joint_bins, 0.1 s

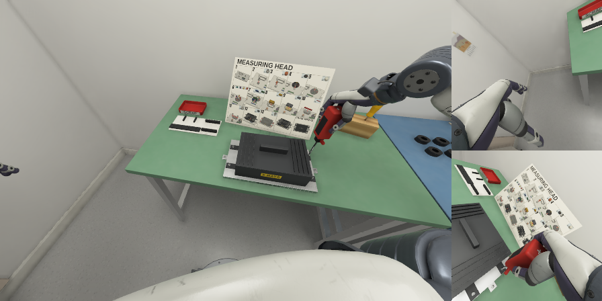R joints 93 99 -75 122 87 -71 23, 427 -433 194, -1 3 -100, 100 3 -1, 34, tips 25 20 124, 23 71 126, 5 67 125, -11 43 56, -22 41 51. L joints 128 105 -104 128 75 -84 35, 396 454 189, 0 1 -100, -98 -20 0, 96, tips 15 12 123, 23 -106 124, 7 -106 126, -10 -41 66, -22 -39 59. Torso joints 619. Base. Head -13 49. Camera 127 -18 508, 64 -15 -76, -23 -97 0

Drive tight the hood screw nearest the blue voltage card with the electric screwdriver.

131 132 128 133 135 127 120 52 128 128 128 128 128 128 128 128 128 128 128 128 128 128 128 128 128 128 128 128 128 128 255 128 128 128 128 128 128 128 128 128 128 128 128 128 128 128 128 128 128 128 128 128
